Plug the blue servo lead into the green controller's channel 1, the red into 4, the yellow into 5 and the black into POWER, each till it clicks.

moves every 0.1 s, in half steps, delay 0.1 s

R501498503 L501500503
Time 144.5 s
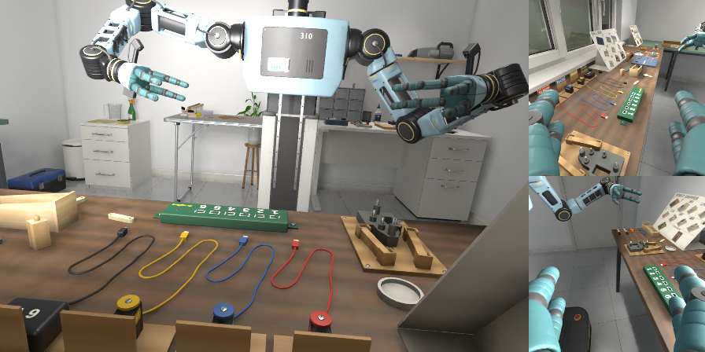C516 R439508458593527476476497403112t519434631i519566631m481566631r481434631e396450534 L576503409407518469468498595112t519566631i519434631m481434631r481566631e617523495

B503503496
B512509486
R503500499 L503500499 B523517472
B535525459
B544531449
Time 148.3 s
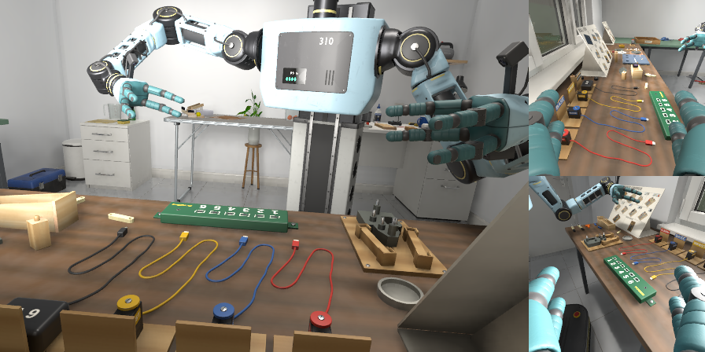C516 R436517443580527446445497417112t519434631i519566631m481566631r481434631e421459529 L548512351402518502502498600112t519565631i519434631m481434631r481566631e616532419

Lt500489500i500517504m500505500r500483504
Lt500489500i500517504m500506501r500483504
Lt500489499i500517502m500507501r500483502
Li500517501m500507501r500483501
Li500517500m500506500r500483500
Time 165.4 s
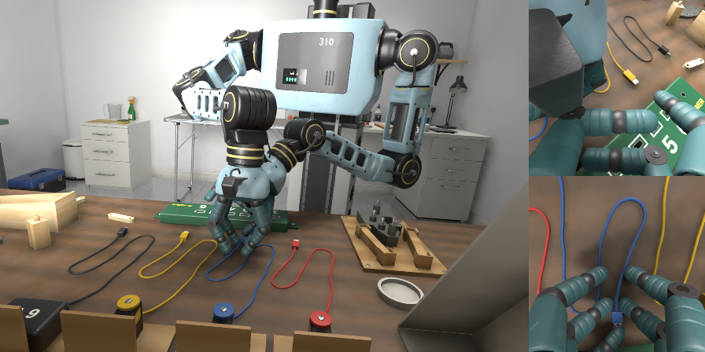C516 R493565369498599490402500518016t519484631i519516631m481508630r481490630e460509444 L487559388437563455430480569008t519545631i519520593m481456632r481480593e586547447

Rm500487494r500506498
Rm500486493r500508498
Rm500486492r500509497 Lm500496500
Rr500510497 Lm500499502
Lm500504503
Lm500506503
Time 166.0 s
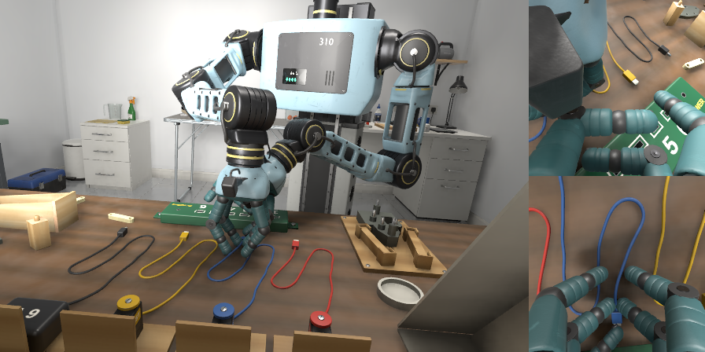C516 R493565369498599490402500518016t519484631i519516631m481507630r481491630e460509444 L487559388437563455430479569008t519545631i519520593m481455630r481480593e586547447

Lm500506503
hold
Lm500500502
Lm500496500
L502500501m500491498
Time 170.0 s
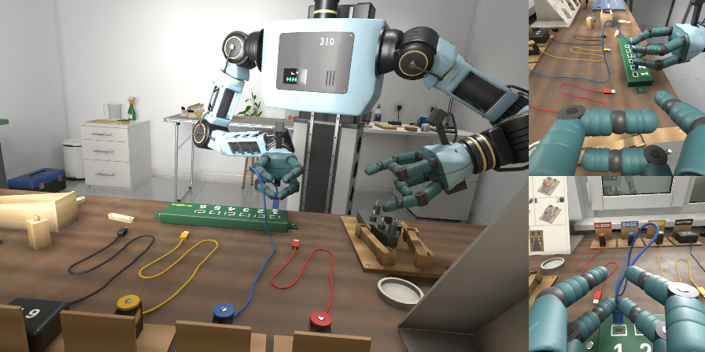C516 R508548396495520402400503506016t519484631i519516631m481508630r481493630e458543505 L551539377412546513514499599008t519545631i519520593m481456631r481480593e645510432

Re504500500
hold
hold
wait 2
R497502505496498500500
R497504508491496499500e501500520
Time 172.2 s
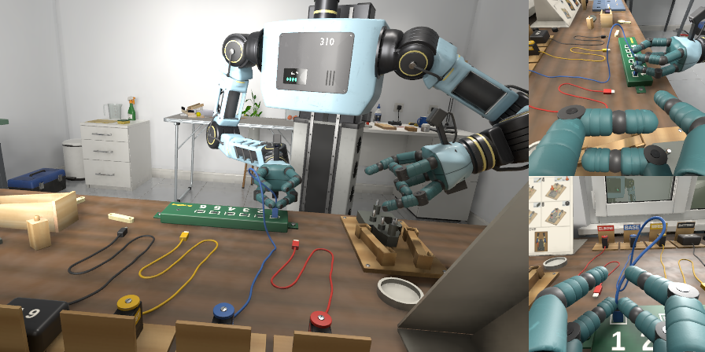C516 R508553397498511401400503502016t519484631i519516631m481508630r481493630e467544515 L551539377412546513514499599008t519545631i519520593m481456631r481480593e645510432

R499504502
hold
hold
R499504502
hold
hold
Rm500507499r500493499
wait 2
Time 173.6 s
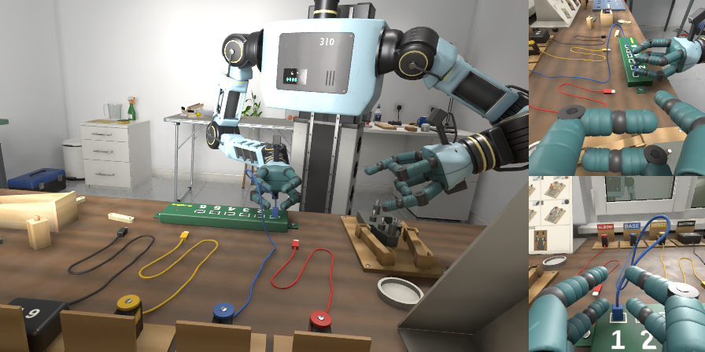C516 R508553397498512401400503502016t519484631i519516631m481518629r481483630e467544515 L551539377412546513514499599008t519545631i519520593m481456631r481480593e645510432

hold
hold
hold
R499482513
R498468522503498499500
R499460521510488499500
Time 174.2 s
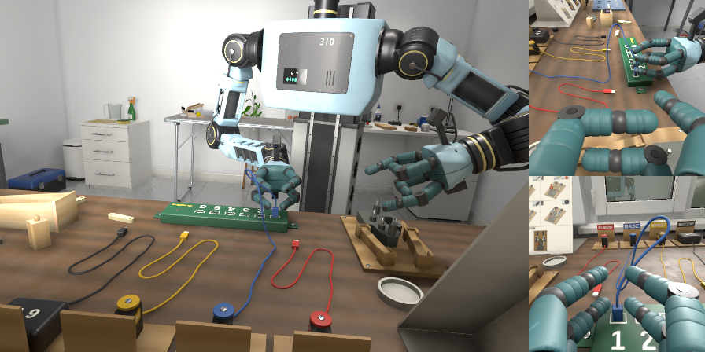C516 R508553397498512401400504502016t519484631i519516631m481516631r481485631e467544515 L551539377412546513514499599008t519545631i519520593m481456631r481480593e645510432

R497460512517476499500
R499462502523466501500
R499464494529460502500 L496500502
R501464491531458503500 L480506509
R502466489534458506500 L463514517
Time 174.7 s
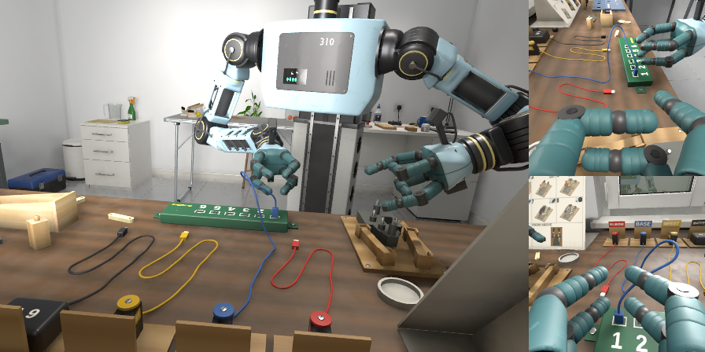C516 R508546399512523403401504489016t519484631i519516631m481515631r481485631e455541512 L551539377412546513514499599008t519545631i519520593m481456631r481480593e645510432

R504464486535458508500e398436396 L445520526
R504464483536460511500e411430390 L432524535503502499500
R507462478536462514500 L424524544507508497500
R508462472538466515500 L421522549510512495500
R510462466541470517500 L423518553515506491500
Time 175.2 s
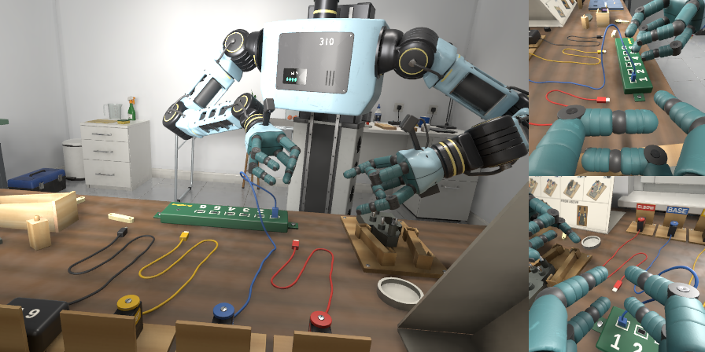C516 R509540396534545417407504464016t519484631i519516631m481515631r481485631e437530493 L541543382412546515515498599008t519545631i519520593m481456631r481480593e643511428

R513464461544476521500 L428516553516496489500
R516466456544484524500 L439514546515484488500
R520472451546494525500 L450512537514476490500
R521480449544506524500 L460508524510470492500
R518488450544516524500 L465508518509466494500
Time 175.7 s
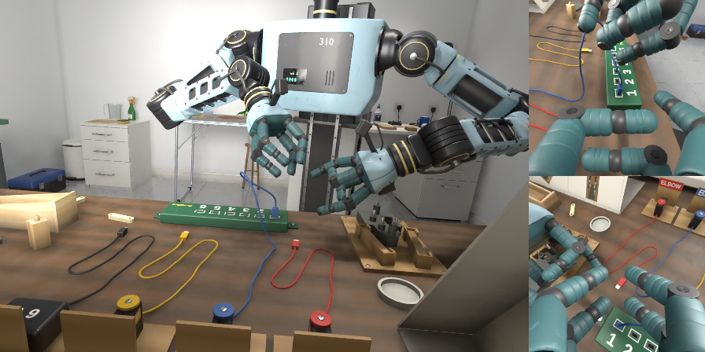C516 R512534388537570439412504452016t519484631i519516631m481515631r481485631e436519469 L528547391415550517512487598008t519545631i519520593m481456631r481480593e639512421

R516498453541524522500 L468506513506464494500
R515506455537530519500 L469508511505464496500
R513514458535534516500 L471508508504466498500
R509520460534538514500e573462438 L473508504504466498500
R507526464533540512500 L473508502504466498500
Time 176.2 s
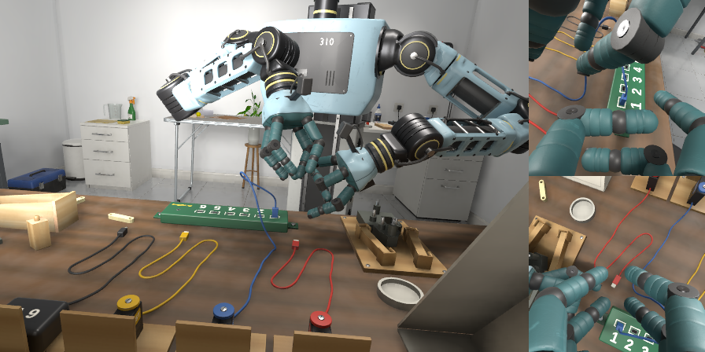C516 R515535379518589458406504466016t519484631i519516631m481515631r481485631e450511450 L521549393415553500489482598008t519545631i519520593m481456631r481480593e638514422

R504532467531542511500 L474508500505464496500
R502538471529542507500 L475510498505464496500
R501544472527544506500 L477510495504464498500
R501550477528544504500 L477512492504464498500
R500556478527542503500 L477510492504464498500
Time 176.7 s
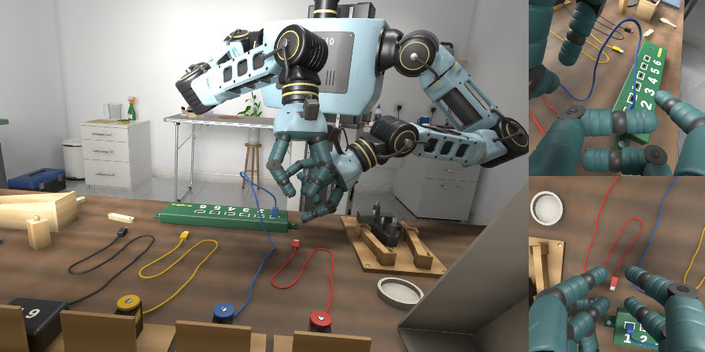C516 R516540373504597474400502491016t519484631i519516631m481515631r481485631e464505441 L517551392418555484469480593008t519545631i519520593m481456631r481480593e632526430

R499566483521534501500 L478512490504462498500
R500574486512522500500 L478512490504464498500e441550550
R500574493 L480516490504474498500e451536535
R500566496 L482516491501484498500e465524518
R501544498498502499500 L489514495
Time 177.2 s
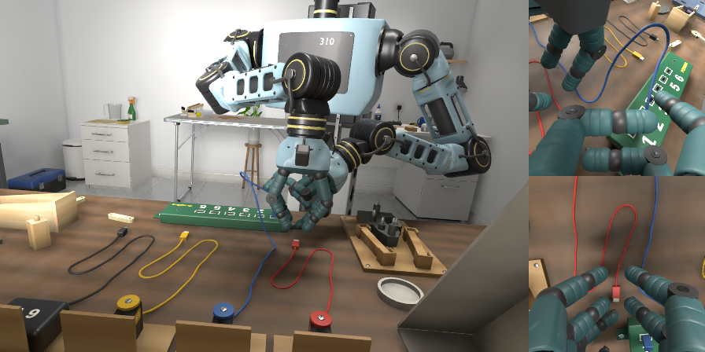C516 R516554369498599490401500515016t519484631i519516631m481515631r481485631e476505439 L512554389425557466446477581008t519545631i519520593m481456631r481480593e621536440

R500524500 L494508498
hold
hold
hold
hold
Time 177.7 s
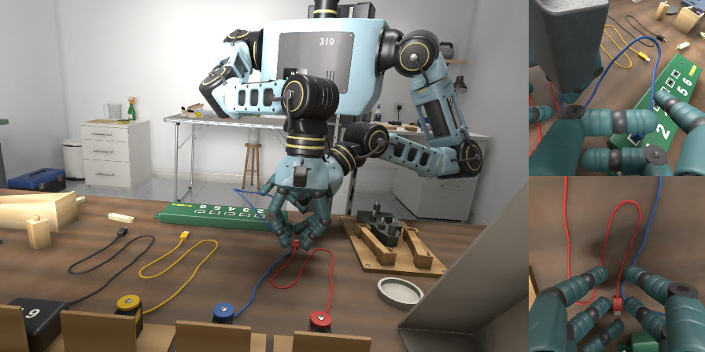C516 R516560368499599490401500516016t519484631i519516631m481515631r481485631e477506439 L511556388426557464443477579008t519545631i519520593m481456631r481480593e619538441

hold
hold
hold
R498506503 L501504503
R498516503500502500500 L502508501500502500500
R496522502 L502512501
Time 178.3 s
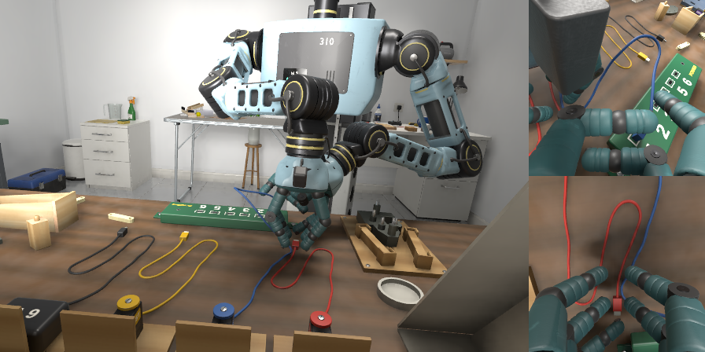C516 R516560368499599489401500516016t519484631i519516631m481515631r481485631e477506439 L511556388426557464444478579008t519545631i519520593m481456631r481480593e619538441

R499522502 L502512501
R499518502 L501512503
R499514502 L501510503
R499510502 L499508502
R499508502
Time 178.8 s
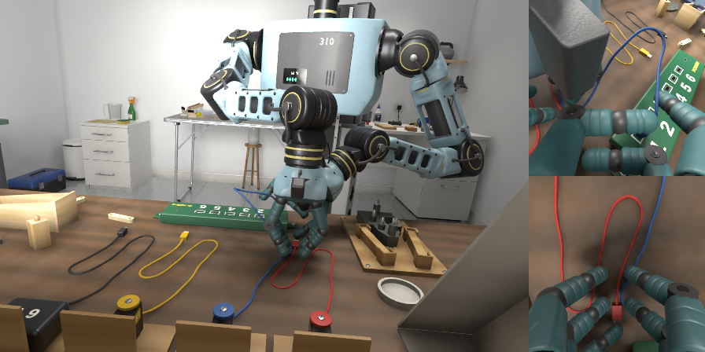C516 R516564368499599490401500516016t519484631i519516631m481515631r481485631e478508440 L511558388426557465444477580008t519545631i519520593m481456631r481480593e620538441

hold
L499502502
Rr500499500 Lm500498500
hold
Rr500498500 Lm500497499
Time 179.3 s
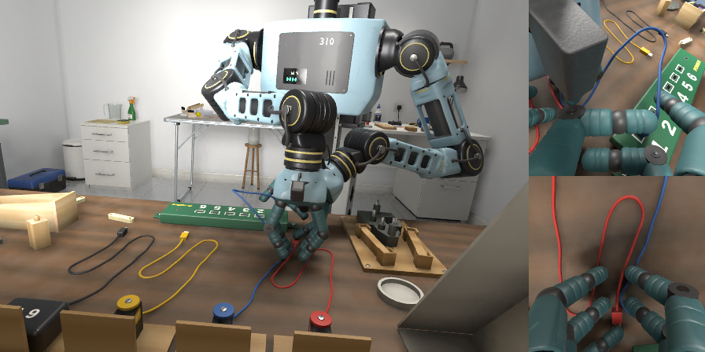C516 R516565368499599490401500516016t519484631i519516631m481515631r481485631e478508440 L511559388426557464444478580008t519545631i519520593m481457631r481480593e620538442

Lm500496499
Rm500491499 L499500502m500495499
Rm500489497r500512497
Lm500494501
Rm500494498 Lm500495501
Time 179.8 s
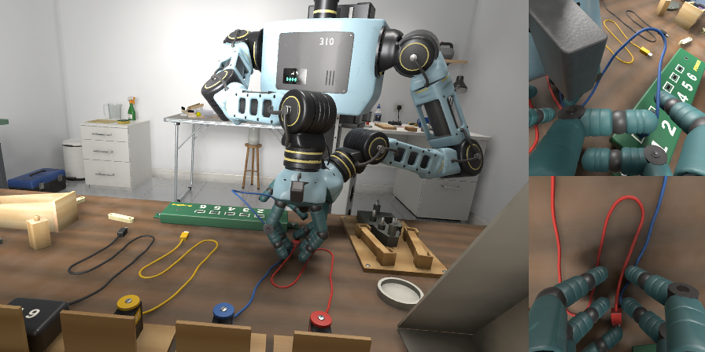C516 R516565368499599490401500517016t519484631i519516631m481512630r481485631e478508440 L511559388426557465444478580008t519545631i519520593m481456630r481480593e620538442

Lm500497501
Lm500497501
hold
Lm500497500
hold
Lm500497499
Lm500496498
Lm500496497
hold
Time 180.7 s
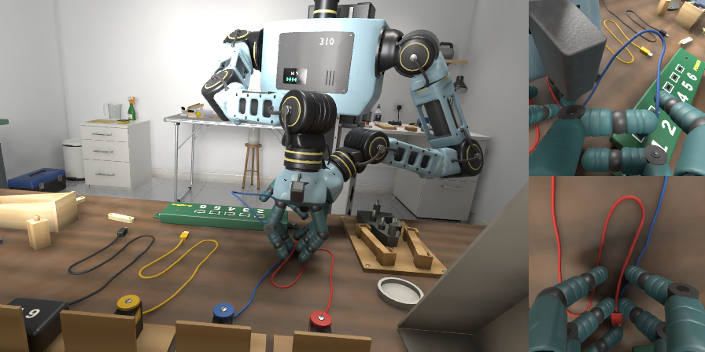C516 R516565368499599490401500516016t519484631i519516631m481508629r481491630e478508440 L511559388426557464444478580008t519545631i519520593m481456631r481480593e620538442

hold
Lm500498501
Lm500501502
L503492507m500506503
R498496503 L506486509500502500500m500506503
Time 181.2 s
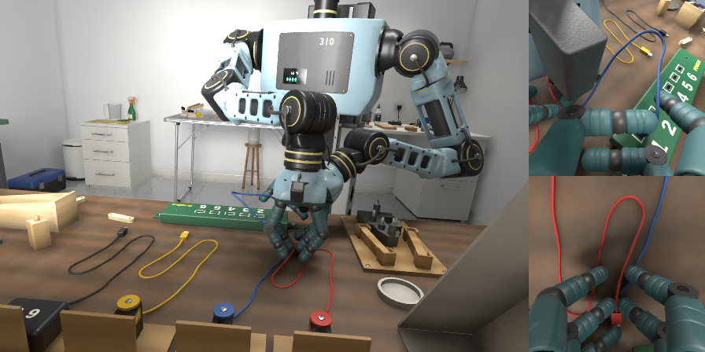C516 R516565368498599490401500517016t519484631i519516631m481508629r481491630e478508440 L511559388426557465444478580008t519545631i519520593m481455630r481480593e620538442

R498482503 L510480511498510499500m500505503
R498464503 L511480512498518499500m500499500
R500442504497494501500 L514482511497524498500m500497499
R498428506492486502500e467484496 L514482511496528500500
R501422510484476502500e452488500 L517482511496528500500m500497499
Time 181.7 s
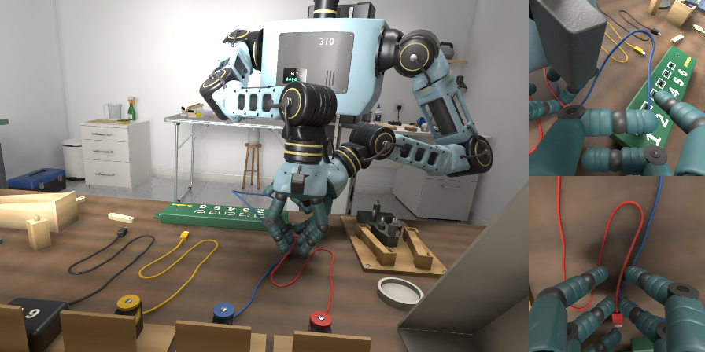C516 R516561368499599489401500516016t519484631i519516631m481508629r481492630e477507440 L513556390424558469450478584008t519545631i519520593m481458632r481480593e624535438

R500424514478468500500 L518482509496528500500
R501428517475462498500 L519480507497528498500
R498432518473458497500 L520480506497530498500
R496436521472456496500 L522478507497530498500
R492438523470456495500 L523478505496530500500e535434449
